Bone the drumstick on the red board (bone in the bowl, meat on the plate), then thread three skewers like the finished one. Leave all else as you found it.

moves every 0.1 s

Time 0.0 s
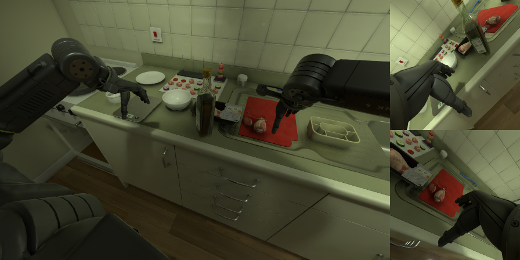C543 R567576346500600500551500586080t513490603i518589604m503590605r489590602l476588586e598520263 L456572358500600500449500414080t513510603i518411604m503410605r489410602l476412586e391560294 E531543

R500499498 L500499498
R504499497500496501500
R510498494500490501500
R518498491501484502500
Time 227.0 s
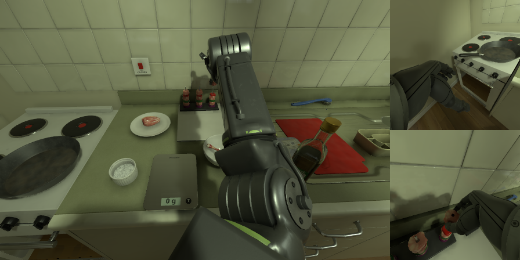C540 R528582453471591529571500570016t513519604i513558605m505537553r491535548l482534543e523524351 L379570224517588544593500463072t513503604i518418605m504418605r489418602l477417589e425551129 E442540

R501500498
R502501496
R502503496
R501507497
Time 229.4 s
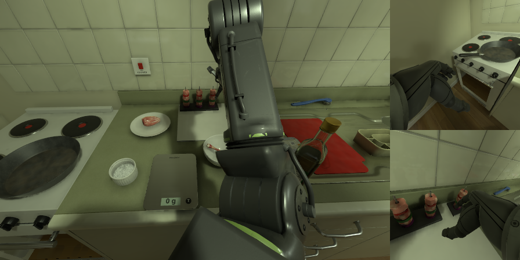C540 R536589429471591530571500570038t513504604i512574605m505536559r492534552l482533546e522508341 L379570224517588544593500463072t513503604i518418605m504418605r489418602l477417589e425551130 E442540

R509488436r500500503l500500501
R509490443m500501502r500500503l500500501
R507492454r500500502l500500501
R505495471l500500501
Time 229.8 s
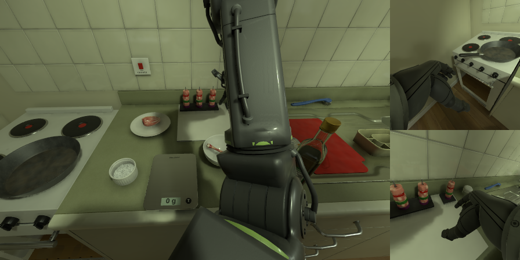C540 R539586411471591530572500570040t513503604i512575605m505537562r492533555l482533548e521496330 L379570224517588544593500463072t513503604i518418605m504418605r489418602l477417589e425551130 E442540

R502498486l500500501
Rl500500501
Rl501500502
hold
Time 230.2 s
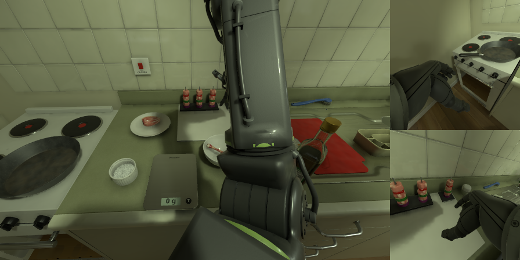C540 R539586409472591529572500570040t513503604i512575605m505537562r492534555l482533549e521494328 L379570224517588544593500463072t513503604i518418605m504418605r489418602l477417589e425551130 E442540

hold
hold
hold
hold
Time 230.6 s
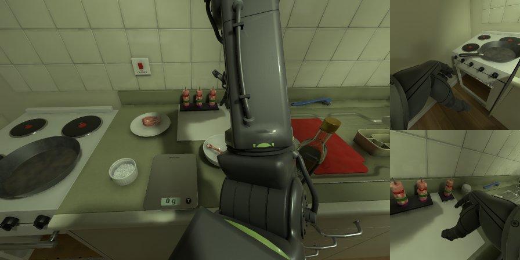C540 R539585409472591529572500570040t513503604i512575605m505537562r492534555l482533550e521494328 L379570224517588544593500463072t513503604i518418605m504418605r489418602l477417589e425551130 E442540

hold
hold
hold
hold
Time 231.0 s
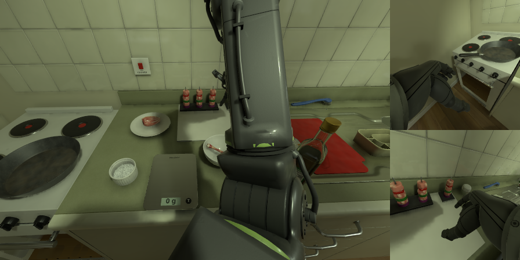C540 R539586409472591529572500570040t513503604i512575605m505537562r492534555l482533550e521494328 L379570224517588544593500463072t513503604i518418605m504418605r489418602l477417589e425551130 E442540

done
